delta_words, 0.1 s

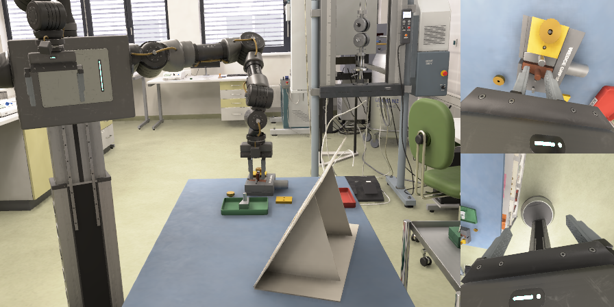R -455 149 1216, 0 100 0, -91 0 -42, 110. L 77 504 1620, 0 100 0, 99 0 -16, 31. Base. Camera 562, -1 25 97, 100 4 0

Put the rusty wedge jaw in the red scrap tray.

R right 0 L right 0 close 29 B500500500
